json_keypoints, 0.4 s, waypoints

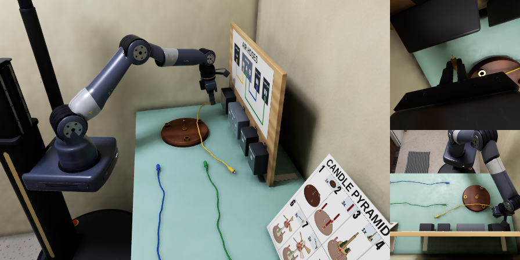R 571 397 90, 12 3 -99, 23 -97 0, 12. Base. Camera 635 -925 776, -10 84 -54, 100 9 -4
{"arm": {"points": [556.3, 392.8, 209.6, 567.2, 412.3, 90.5, 574.6, 380.7, 90.5]}, "base": [0.0, 0.0, 0.000]}

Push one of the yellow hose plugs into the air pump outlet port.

{"arm": {"points": [562.6, 394.2, 206.7, 574.9, 407.7, 87.7, 579.5, 388.2, 87.6]}, "base": [0.1, 0.0, 0.000]}
